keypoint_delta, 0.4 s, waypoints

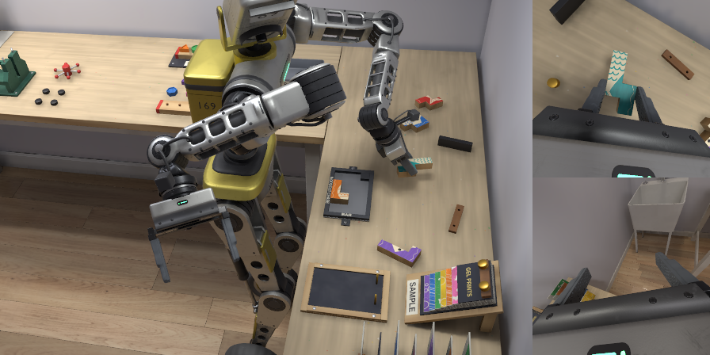R -167 815 639, 28 46 -84, -95 2 -30, 110. L 317 1166 1233, 53 85 3, 5 0 -100, 48. Base. Camera 1250, -5 69 72, 100 7 0

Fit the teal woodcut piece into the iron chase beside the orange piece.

R499500500 L477500524478500474514500450 B499500500
